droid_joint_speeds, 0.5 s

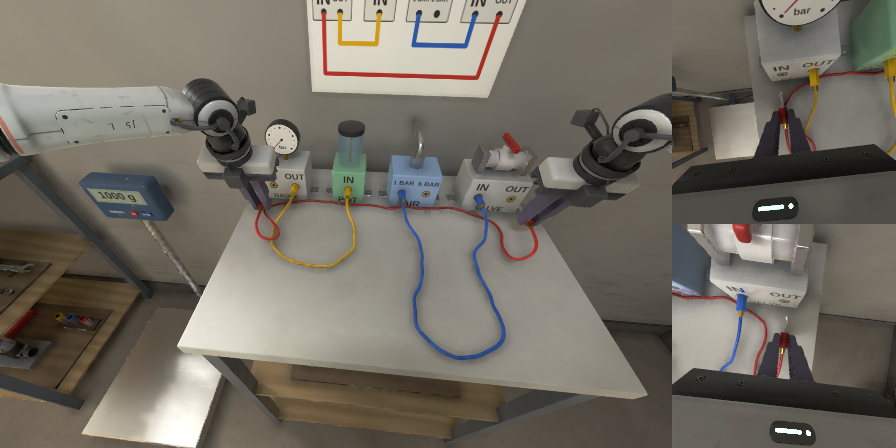R joints 107 64 -114 90 -92 66 -147, 557 -417 55, 30 -3 -95, -12 -99 -1, 15. L joints 102 31 -109 82 -91 66 -131, 608 171 53, 30 -3 -95, -7 -100 1, 15. Torso joints 364. Base. Head 0 46. Camera 151 0 454, 70 0 -72, 0 -100 0

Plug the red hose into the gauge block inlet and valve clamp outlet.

[-0.04, -0.07, 0.02, -0.12, 0.04, -0.03, -0.09, 1.00, -0.04, -0.07, 0.02, -0.15, 0.02, -0.02, -0.11, 1.00, 0.000, 0.000, 0.000, 0.000, 0.00, 0.00]
